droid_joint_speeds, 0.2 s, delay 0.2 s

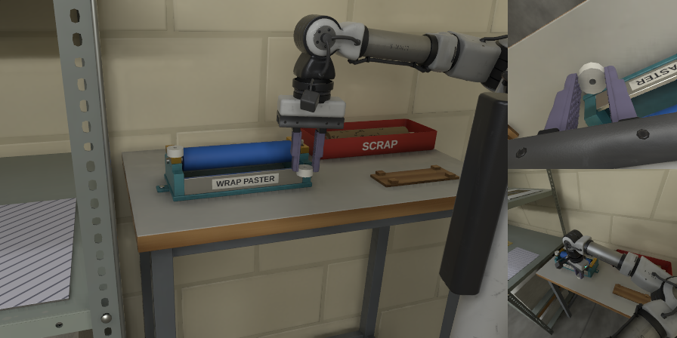R joints 22 100 -77 121 -74 95 -81, 546 262 69, -1 2 -100, -3 100 2, 26. Torso joints 553. Camera -228 385 350, 94 -4 -35, -3 -100 3

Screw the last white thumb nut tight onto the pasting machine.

[0.01, 0.15, 0.10, -0.52, 0.06, 0.18, -1.91, 1.00, -0.003]
